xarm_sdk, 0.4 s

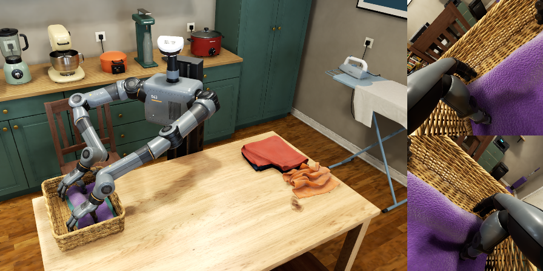R 592 -272 796, 3 -3 -100, 76 -65 4, 87, tips 17 -5 124, 28 99 125, 6 99 125, -17 99 121. L 730 -106 797, 4 -1 -100, -76 65 -4, 87, tips 17 5 124, 28 -99 125, 6 -99 124, -17 -99 121. Base. Camera 1532 722 1915, -80 -29 -53, -36 93 3
right.set_servo_cartesian([592.4, -271.7, 796.3, 177.7, 0.3, 49.1])
right.set_gripper_position(773)
right.move_thumb(16.5, -4.6, 123.7)
right.move_index(28.4, 99.1, 124.7)
right.move_middle(5.6, 99.4, 124.6)
right.move_ring(-17.3, 99.3, 121.2)
left.set_servo_cartesian([730.5, -106.2, 796.5, -177.8, 1.0, -130.9])
left.set_gripper_position(774)
left.move_thumb(17.1, 4.6, 123.8)
left.move_index(28.4, -99.2, 124.8)
left.move_middle(5.6, -99.5, 124.4)
left.move_ring(-17.3, -99.4, 121.0)
base.move(0.0, 0.0, 0.0)

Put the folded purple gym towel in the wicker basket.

right.set_servo_cartesian([590.3, -270.1, 801.3, 170.1, 0.3, 49.0])
right.set_gripper_position(753)
right.move_thumb(17.5, -2.6, 124.7)
right.move_index(28.6, 99.8, 124.1)
right.move_middle(5.6, 99.8, 124.0)
right.move_ring(-17.0, 98.9, 121.0)
left.set_servo_cartesian([729.3, -102.4, 802.1, -169.8, 0.8, -130.7])
left.set_gripper_position(758)
left.move_thumb(17.3, 2.2, 124.1)
left.move_index(28.3, -99.1, 124.8)
left.move_ring(-17.1, -99.6, 121.0)
